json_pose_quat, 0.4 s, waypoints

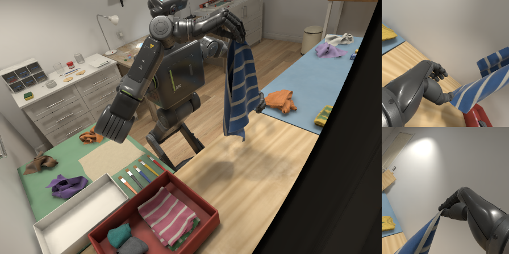R 433 -34 1381, 53 52 -67, 48 47 74, 0, tips 15 42 126, 26 49 125, 4 49 126, -12 47 122, -27 49 109. L 355 135 1001, 31 -95 -5, -95 -31 0, 46, tips 14 -17 124, 21 -77 125, 4 -77 125, -12 -78 122, -27 -80 109. Base. Camera 841 -563 1619, -63 44 -64, 68 72 -17
{"right": {"position": [0.433, -0.034, 1.381], "rotation": [0.157, 0.352, 0.843, 0.376], "gripper": 0.000, "thumb": [0.015, 0.042, 0.126], "index": [0.026, 0.049, 0.125], "middle": [0.004, 0.049, 0.126], "ring": [-0.012, 0.047, 0.122], "little": [-0.027, 0.049, 0.109]}, "left": {"position": [0.355, 0.135, 1.001], "rotation": [0.406, 0.585, -0.427, 0.557], "gripper": 0.046, "thumb": [0.014, -0.017, 0.124], "index": [0.021, -0.077, 0.125], "middle": [0.004, -0.077, 0.125], "ring": [-0.012, -0.078, 0.122], "little": [-0.027, -0.080, 0.109]}, "base": [0.000, 0.000, 0.000]}

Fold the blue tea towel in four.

{"right": {"thumb": [0.018, 0.068, 0.116], "index": [0.020, 0.036, 0.120], "middle": [0.005, 0.041, 0.123]}, "left": {"thumb": [0.015, -0.016, 0.124]}}
